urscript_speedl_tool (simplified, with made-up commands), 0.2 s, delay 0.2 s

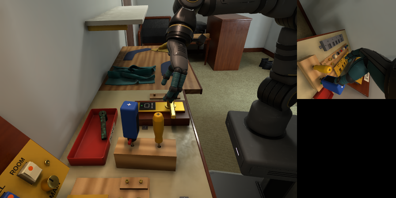R 38 213 380, -40 91 2, 7 5 -100, 63, tips 13 1 104, 20 77 105, 5 77 105. Base. Camera 487, -2 53 84, 100 3 0

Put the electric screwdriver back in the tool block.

speedl(in_tool([0.001, -0.001, -0.003, 0.00, 0.00, 0.00]), a=5)
rq_move(56)
set_thumb([0.000, 0.000, 0.000])
set_index([0.000, 0.000, 0.000])
set_middle([0.000, 0.000, 0.000])
set_base([0.000, 0.000, 0.00])
